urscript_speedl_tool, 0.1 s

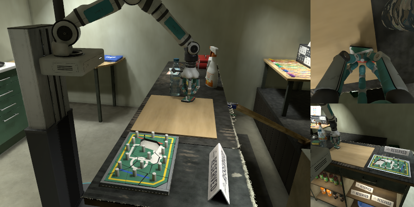R 195 447 1270, 0 100 0, 98 0 20, 21, tips 0 -18 146, 18 -6 147, 11 15 147, -11 15 147, -19 -6 146. Base. Camera 505, 0 38 93, 100 0 0

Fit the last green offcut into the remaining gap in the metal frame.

speedl(in_tool([-0.006, -0.005, 0.050, 0.00, 0.00, 0.00]), a=5)
rq_move(234)
set_thumb([0.000, 0.012, 0.000])
set_index([-0.018, 0.011, 0.001])
set_middle([-0.007, -0.009, 0.001])
set_ring([0.007, -0.009, 0.001])
set_little([0.018, 0.001, 0.001])
set_base([0.000, 0.000, 0.00])
